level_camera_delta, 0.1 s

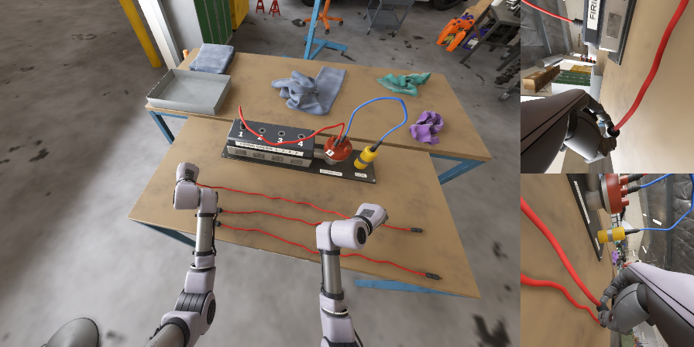R 414 635 175, 68 71 -15, 39 -19 90, 2, tips 14 34 124, 21 58 125, 5 45 63, -12 42 57, -27 39 51. L -319 642 369, -64 71 28, -27 13 -95, 2, tips 14 -34 123, 21 -59 124, 5 -45 62, -12 -43 56, -28 -41 51. Base. Head 0 59. Camera 697, 0 86 51, 100 0 0

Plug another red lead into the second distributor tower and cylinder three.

R499449488506503500498t505520493i499480491m500500500r500501499l500501499 L490466460496508500498t504483494i498518492m500500500r500500500l500501501 B500500500
